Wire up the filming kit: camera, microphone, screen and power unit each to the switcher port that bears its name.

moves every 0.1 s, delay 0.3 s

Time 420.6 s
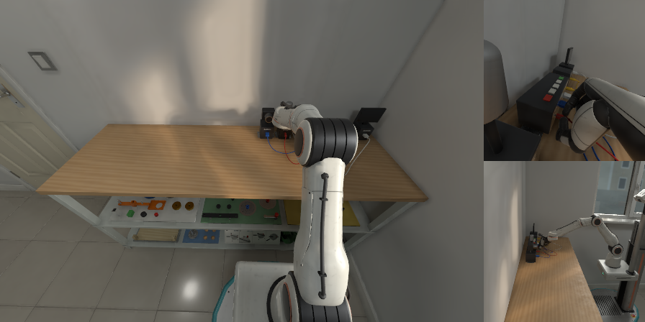C546 R590645441520588543598481493000t524553655i526579657m509564589r485561579l468559572e541556316

R500497506
R500497506
Rt504521488
R500497503500499500500
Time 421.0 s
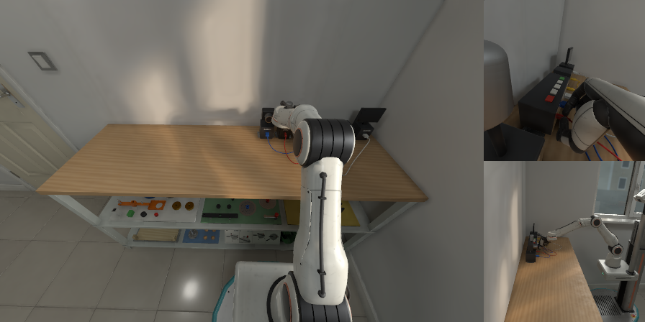C546 R590645442520588543598482492000t523553655i526579657m509564589r485561579l468559572e541557317

R500498500
R500498500500499500500
hold
hold
Rt502511495i502489494
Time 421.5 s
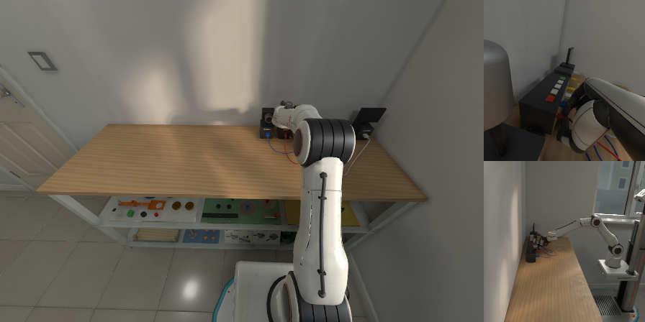C546 R590645442520588543598482493000t523553654i526579657m509564589r485561579l468559572e541557316

Rt500501500i500499500
Rt500499500i500501500
Rt500498500i500502500
Rt501497500i500503500
Rt500497500i499503500
Rt501495500i499506500m500498506r500498505l501498504
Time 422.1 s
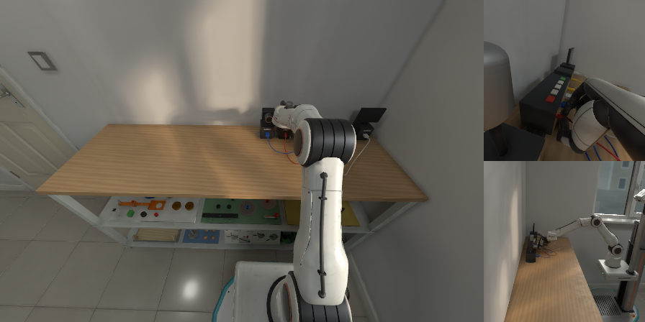C546 R590645442520588543598482493000t523552655i526580657m509564589r485561579l468559572e541557316

Rm500497510
Ri500503499m500498512r500497510l501497508
Rm500500509r500499506l500499505
Rm500500503r500500505l501499503
